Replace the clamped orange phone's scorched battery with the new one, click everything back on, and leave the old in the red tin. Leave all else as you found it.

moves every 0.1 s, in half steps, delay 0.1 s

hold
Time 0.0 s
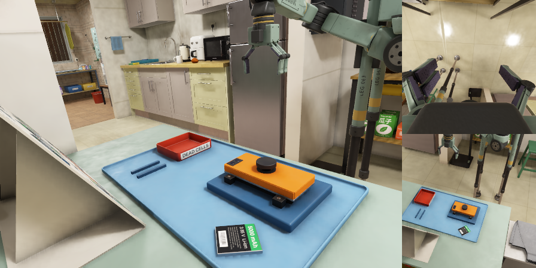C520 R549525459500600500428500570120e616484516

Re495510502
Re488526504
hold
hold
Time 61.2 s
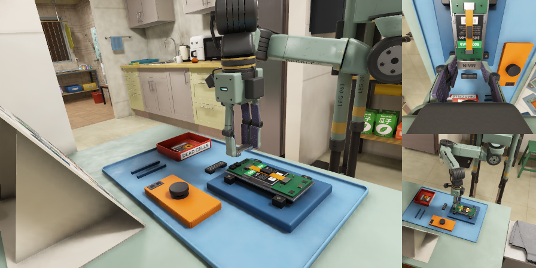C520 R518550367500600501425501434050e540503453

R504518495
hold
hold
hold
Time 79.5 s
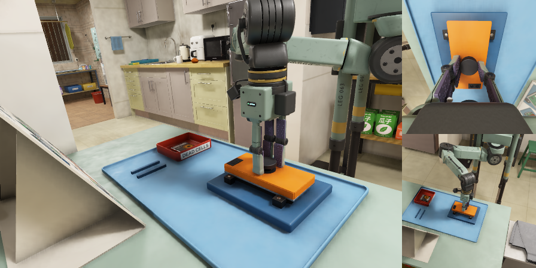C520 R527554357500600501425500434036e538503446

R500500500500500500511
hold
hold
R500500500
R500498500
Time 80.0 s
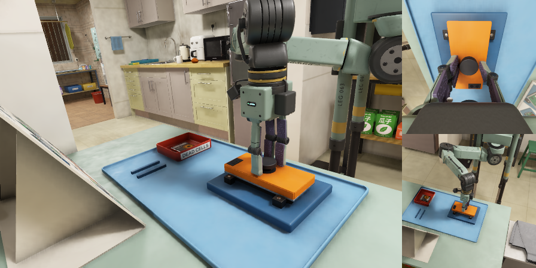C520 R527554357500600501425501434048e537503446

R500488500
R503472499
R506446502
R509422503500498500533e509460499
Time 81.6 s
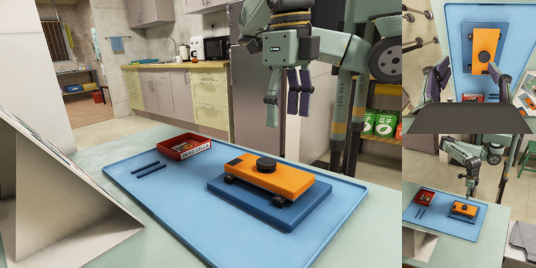C520 R538533363499600501425500434080e542493451

hold
hold
hold
hold
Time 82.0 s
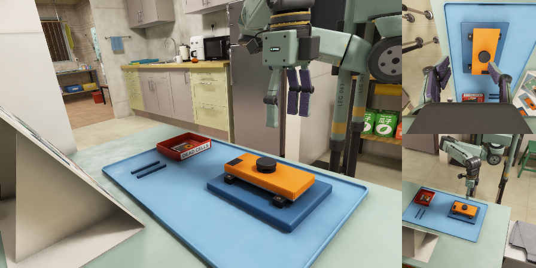C520 R538533363499600501425500434080e542493451

done
